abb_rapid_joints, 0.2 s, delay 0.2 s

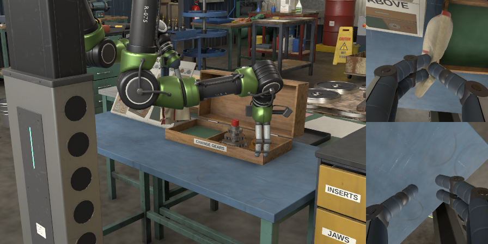R joints 35 -16 113 38 -87 105, 362 -335 123, -1 -1 -100, -74 -67 2, 24, tips 0 -21 145, 12 20 147, -12 20 146. L joints 12 17 86 41 -104 90, 574 249 185, 4 0 -100, 5 -100 0, 0, tips 0 10 144, 12 -3 146, -12 -4 145. Torso joints 753. Base. Camera -733 -1085 600, 69 67 -29, 69 -72 -1
T_ROB_R: MoveAbsJ [34.5,-15.6,112.6,37.9,-87.1,104.5], vmax, fine, tool0;
T_ROB_R: g_MoveTo 23.8;
T_ROB_R: Set_thumb [0.0,-21.0,145.4];
T_ROB_R: Set_index [11.5,19.9,146.6];
T_ROB_R: Set_middle [-11.5,20.0,146.4];
T_ROB_L: MoveAbsJ [11.6,17.2,86.0,41.4,-103.7,90.2], vmax, fine, tool0;
T_ROB_L: g_MoveTo 0.0;
T_ROB_L: Set_thumb [0.0,10.4,143.7];
T_ROB_L: Set_index [11.5,-3.3,145.6];
T_ROB_L: Set_middle [-11.5,-3.9,145.3];
Set_torso [753.2];
Set_base [0.0,0.0,0.0];

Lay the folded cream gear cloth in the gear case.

T_ROB_R: MoveAbsJ [34.6,-15.7,112.6,37.9,-87.2,104.4], vmax, fine, tool0;
T_ROB_R: g_MoveTo 24.1;
T_ROB_R: Set_index [11.5,20.1,146.5];
T_ROB_R: Set_middle [-11.5,20.1,146.4];
T_ROB_L: MoveAbsJ [6.7,21.0,73.2,40.3,-95.6,89.6], vmax, fine, tool0;
T_ROB_L: Set_thumb [0.0,3.1,140.5];
T_ROB_L: Set_index [11.5,2.5,143.1];
T_ROB_L: Set_middle [-11.5,1.9,142.7];
Set_base [-0.2,0.0,0.0];
